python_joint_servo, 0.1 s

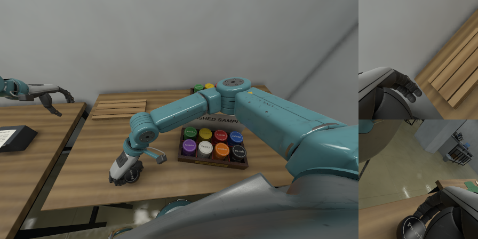R joints 80 13 -96 107 78 -50 -11, 306 97 50, 0 0 -100, -26 97 0, 48, tips 15 16 124, 21 78 126, 4 78 125. L joints 94 46 -90 66 91 -50 -4, 657 316 143, 0 0 -100, -92 38 0, 65, tips 15 -7 125, 22 -87 125, 4 -86 125. Torso joints 306. Base. Head -20 51. Camera 140 -26 516, 58 -22 -78, -35 -94 0
right.servo_j([1.397, 0.218, -1.676, 1.875, 1.355, -0.864, -0.195])
right.gripper.move(0.048)
right.move_thumb(0.015, 0.016, 0.124)
right.move_index(0.021, 0.078, 0.126)
right.move_middle(0.004, 0.078, 0.125)
left.servo_j([1.642, 0.800, -1.568, 1.143, 1.593, -0.877, -0.063])
left.gripper.move(0.065)
left.move_thumb(0.015, -0.007, 0.125)
left.move_index(0.022, -0.087, 0.125)
left.move_middle(0.004, -0.086, 0.125)
torso.move(0.306)
base.move(0.000, 0.000, 0.000)
head.move(-0.352, 0.898)

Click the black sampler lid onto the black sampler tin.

right.servo_j([1.397, 0.218, -1.676, 1.875, 1.356, -0.865, -0.196])
right.gripper.move(0.033)
right.move_thumb(0.016, 0.027, 0.123)
right.move_index(0.021, 0.070, 0.125)
right.move_middle(0.004, 0.075, 0.125)
